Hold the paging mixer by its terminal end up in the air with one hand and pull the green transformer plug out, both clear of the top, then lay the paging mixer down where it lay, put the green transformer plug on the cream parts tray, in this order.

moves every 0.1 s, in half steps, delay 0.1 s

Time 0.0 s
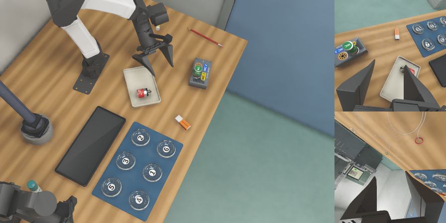C562 R458759280573564476480554582075 L517761430541576449415511448075

hold
R502500508 L505500503502502501500
R507498520504500500500 L512498507505508503500
R520492543508500498500 L525496516513516505500
R534484567512498495500 L541494525519524506500
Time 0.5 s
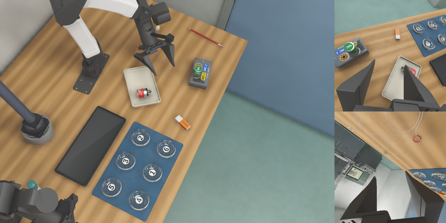C562 R459759283574564478480553583075 L518761431539577449414511451075

R543480588515496494500 L553490532525530509500
R549478601517494494500 L558488535526534510500
R551478606519494495500 L558490535528536511500
R550478608520494493500 L558496535527536513500
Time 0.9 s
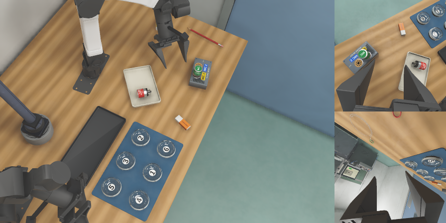C562 R468755302576563488478544587075 L530758437525587457405513472075

R547478609520494493500 L560506536527536513500
R546480603517494494500 L560522536527536513500
R540482584514496496500 L559536537528536511500
R531486560511496497500 L561544538528536511500
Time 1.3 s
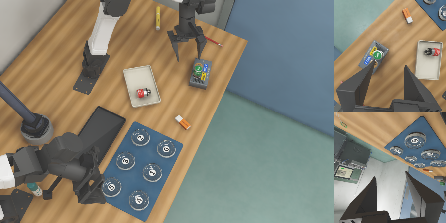C562 R475752319578562497476535590075 L541760443512594468401510493075

R519490536 L564548538525536512500
R509496517504500497500 L560546536525534512500
R505498507 L550540530522530510500
L535530524516522509500
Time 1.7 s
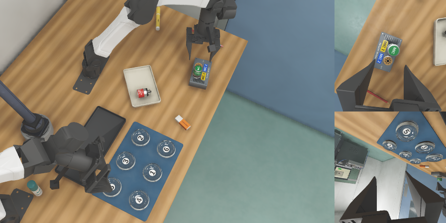C562 R478751325579561500475532591075 L554769451500599485402503518075

L518520512508512507500
L506510506504506505500
hold
hold
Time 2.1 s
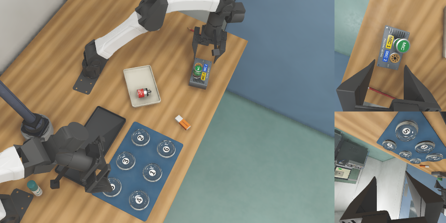C562 R478751325579561500475532591075 L557772453497599488403500523075

hold
L500508500497504501500
L502516501494506499500
L502524501489508496500
L500528504486508497500
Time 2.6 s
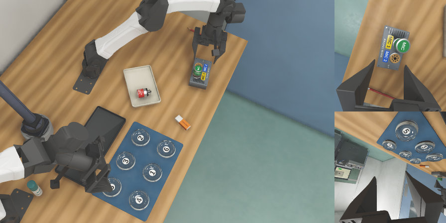C562 R478751325579561500475532591075 L557773453498599486403501525075

L500526504488508498500
L501520503492506498500
L501512503496504500500
L500508500
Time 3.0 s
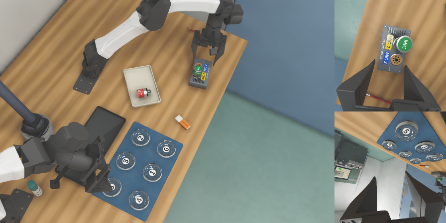C562 R478751325579561500475532591075 L557777454498598480404504529075

L500504500498502499500
L500502500
hold
hold
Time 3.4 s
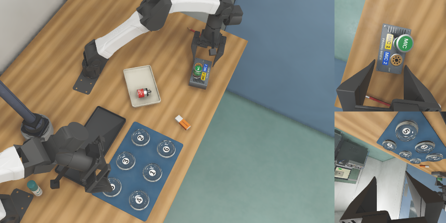C562 R478751325579561500475532591075 L557778454498598479404504529075

L502500501
L503502504501500498500
L502508505
L501518507503498499500
L499526506
L500530504
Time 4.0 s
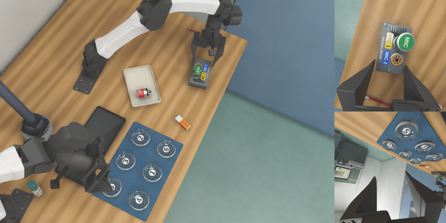C562 R478751325579561500475532591075 L557780454498598480404504529075

L501530503
L502526501
L502520501
L501514503
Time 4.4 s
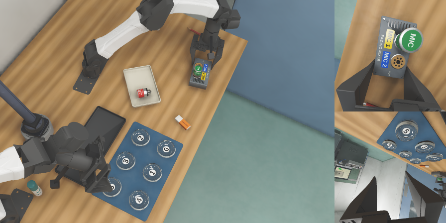C562 R478751325579561500475532591075 L557785455498598480404504529075

L501508503
hold
hold
L501504503500500500460
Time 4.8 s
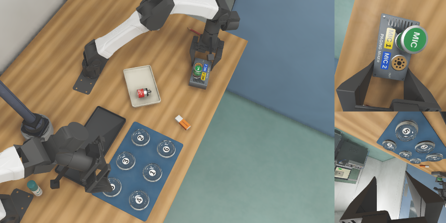C562 R478751325579561500475532591075 L557787455499598480404504529075

L501504503500500500460
L502504501500500500460
L502502501500500500490
L502502501500500500490
L502504501500500500490
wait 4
R505494507505500496474 L499492497
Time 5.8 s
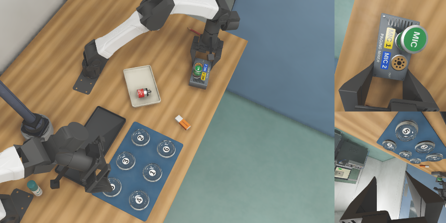C562 R478751325579561500475532591075 L557787455498598480404504529070

R506492517509500489500 L497480494497500501500
R509488533516498479500 L496458491496498500500
R511486545522498473500 L493438484493498501500
R516482554526498469500 L480428470490498501500
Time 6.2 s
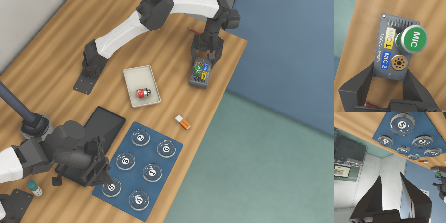C562 R480750330585553506477527594049 L557782454499598480404504528070

R518480558528496465500 L465430451488498500500
R517480560528496463500 L448438430488496500500
R517480560527496464500 L432448412487496499500
R517480560528498465500 L422456402487494499500
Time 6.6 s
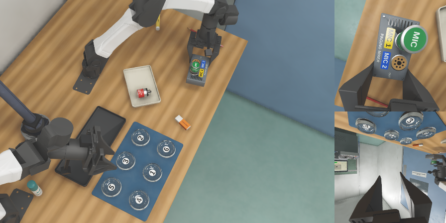C562 R483746341594531516479515597049 L549772445499598478404505527070

R517478560528496465500 L415460398487494499500
R516478557527496464500 L415462398486494501500
R515478559525496468500 L414462395486496501500
R515478563519496478500 L414462395487496499500
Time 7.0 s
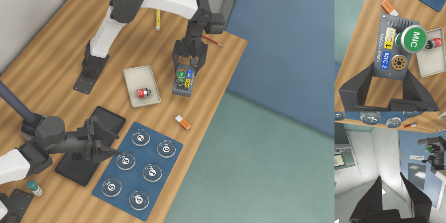C562 R486743352597507522478503597049 L534766428500597474403506524070

R517480569511496492500 L416462396487496499500
R520482575499496511500 L417462399486494501500
R521482582490496526500 L423464404
R520484584482494536500 L439470425487496502500
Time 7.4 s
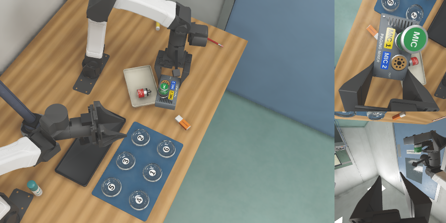C562 R489739366596510525475500597049 L519761411501596471403507521070

R519488586480494539500 L458476444
R517490585480494539500 L478482465
R517492580480494539500
R521498569483496534500
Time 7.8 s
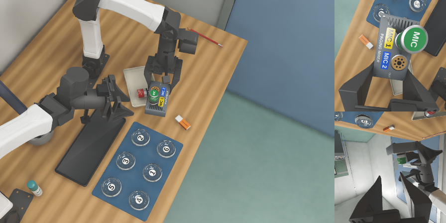C562 R493736382590536526470505595049 L514759406500596470402507521070

R524504552487496527500 L498490487
R521508532490498517500
R515510518
R510508508498498503500
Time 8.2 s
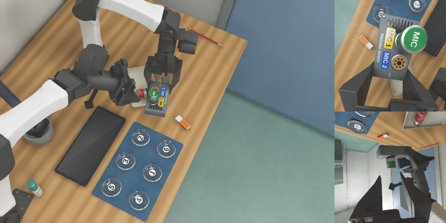C562 R497737389584548524468508594049 L514759406500596470402507521070

hold
hold
hold
R505504503501500503500
R510506503503502504500
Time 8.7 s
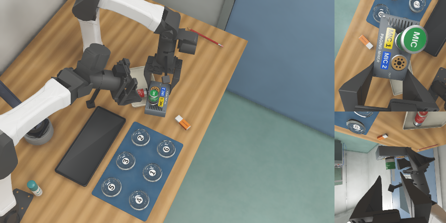C562 R497737390584548525468508594049 L514759406500596470402507521070

R519512506506502506500
R526516510506502506500
R533516514508502507500
R537514516507502504500
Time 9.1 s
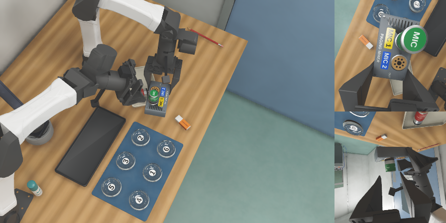C562 R501739391583550525469504595049 L514759406500596470402507521070

R536516513505500503500
R533520511502498501500
R531518510
R529516509
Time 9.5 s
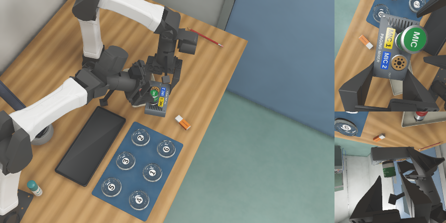C562 R508742393582551527469501595049 L514759406500596470402507521070

R523512508
R514510508
R509504505
hold
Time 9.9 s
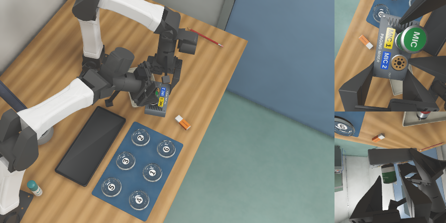C562 R511744394582551527469501595049 L514759406500596470402507521070

hold
R501500503500500500460
R501500503500500500460
R502500501500500500460
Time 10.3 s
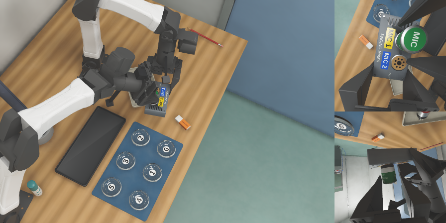C562 R511744394582550527469501595036 L514759406500596470402507521070

R502502501500498500490
R501502503500498500490
R501502503500498500490
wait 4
R503482515506498497500 L508494493493498496500
R506464526511496492500 L520500497498496492500
R512448532519494495500 L528502499500494484500
R514438537525494496500 L537504504501492478500
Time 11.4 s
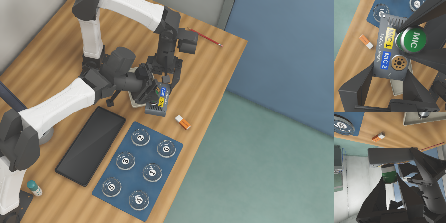C562 R511744395582551526469501595031 L514759406501595470402507520070

R510434540525494480500 L533508507506492490500
R507434541524496465500 L528512507510494503500
R512438541526496478500 L530508508508494493500
R516440541527496497500 L533504507504492477500
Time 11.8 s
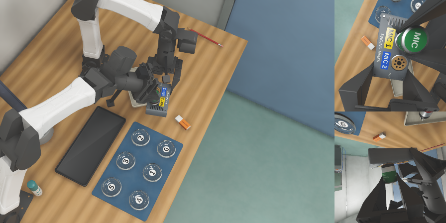C562 R511743395583549527468503595031 L515759406501595470402507520070

R512440541525496489500 L533506507505492487500
R507440541524496470500 L530512508511492501500
R511440543527496481500 L532508509508492493500
R516442541529494498500 L535502508504490477500
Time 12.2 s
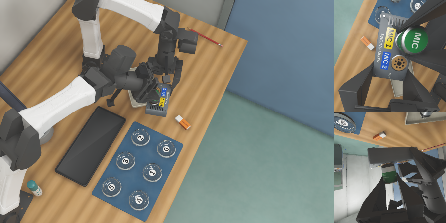C562 R511742395583549526468504595031 L515760405500595470402507521070

R512440541526494489500 L533506507506490485500
R506440542525494471500 L532512509510492499500
R511442543527496481500 L532508509509492491500
R516442541528494499500 L533502507504492477500
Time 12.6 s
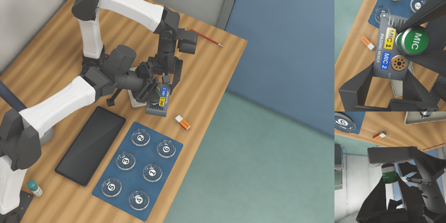C562 R511742395584548526468504595031 L515760406500596471402506521070

R512440541526494489500 L533506507506490485500
R506438542525494471500 L532512509509492500500
R511440543525496480500 L534508509508492493500
R516442541529496498500 L536502506504492477500
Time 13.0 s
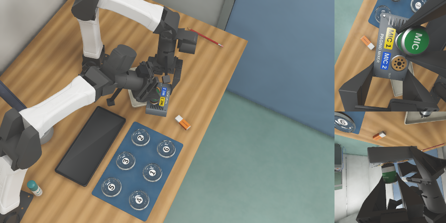C562 R511742395583549526468504595031 L515760406501596471402507520070

R511440543526494489500 L533506507506490485500
R506440542525494471500 L532512509510492499500
R509440542527494481500 L534508509509492491500
R514442540528494499500 L536502506505490475500
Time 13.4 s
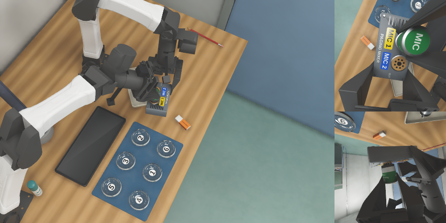C562 R512742396583549526468505595031 L515760406501596471402507520070

R512440541526494489500 L533506507504490484500
R506440542523494471500 L532512509510492499500
R511442543525494480500 L533508507507492492500
R515442543528496499500 L536502506504490477500
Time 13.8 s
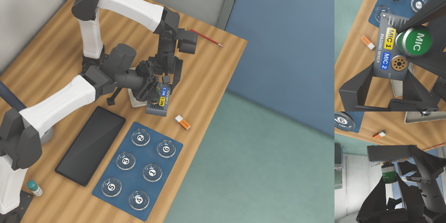C562 R512741396584548526468506594031 L515760406500596472402506520070

R511440543528496490500 L534506505505492482500
R501452535521496475500 L528506504506494501500
R498482515509498484500 L515500497500496504500
R503490506505498498500 L510494494496496495500
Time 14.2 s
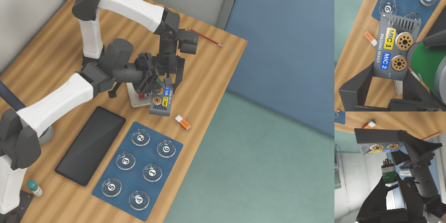C562 R512735400585541532466498594031 L518761407506597475402510518070

R503488506504498505500
hold
hold
hold
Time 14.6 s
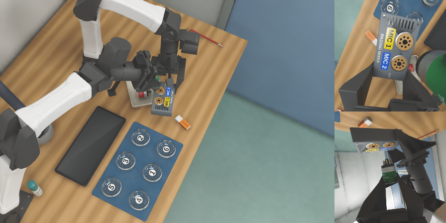C562 R512734401585541533465496594031 L519761407507597476402512517070

R497494494503500499500 L509498505497500498500
R493488484504500497500 L519502520497502501500
R484486475505502498500 L537510541499504502500
R482484470513504498500 L552514559499506502500
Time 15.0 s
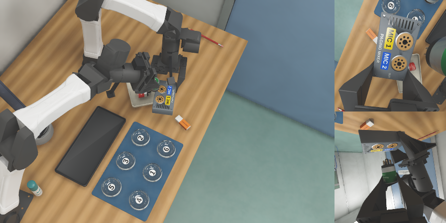C562 R511734398585542533466496594031 L522763412506597477402511518070

R493494480521506500500 L565520573501506503500
R508506493530508503500 L568522579501506503500
R524520506537510504500 L570524584503506504500
R533528514542512507500 L569524586502506505500
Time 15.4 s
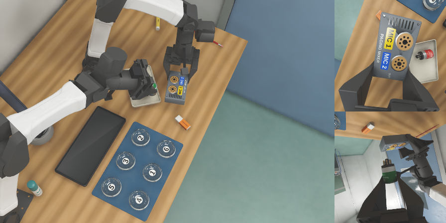C562 R510735395585540534469484594031 L533767425505598479403509522070

R538530519542512507500 L568524583502506505500
R538534521544512508500 L568524583500506504500
R538534521544512506500 L565524584500506504500
R538534521544512506500 L561526580500506504500
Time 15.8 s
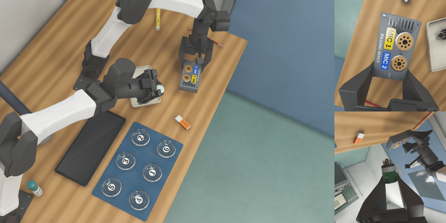C562 R517743399586535538480456587031 L548773444502599483404506526070

R538532519543512505500 L549532564500504504500
R538532519542512507500 L537540545500504504500
R538530519544512508500 L520544525
R538530519544514506500 L508546511496502503500
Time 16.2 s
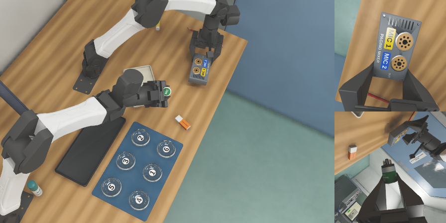C562 R523749401587531539488437577031 L556779454501599486404505528070

R537526520543512505500 L499540502497502501500
R535522519539512503500 L499532497
R528514516532508504500 L497520496499500502500
R519506511524506502500 L497512496
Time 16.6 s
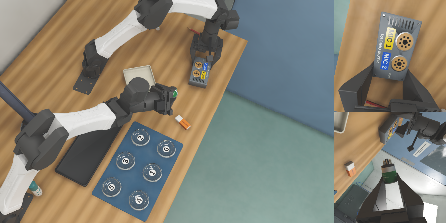C562 R530756405589525538498419558031 L557787456501599486404505528070

R512498507
hold
hold
L498508499
L498508499499502502510
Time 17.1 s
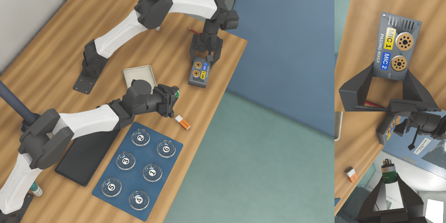C562 R531757405589525538500416555031 L557787456500599485404505528070

L500504500500500500500
L500500500
hold
hold
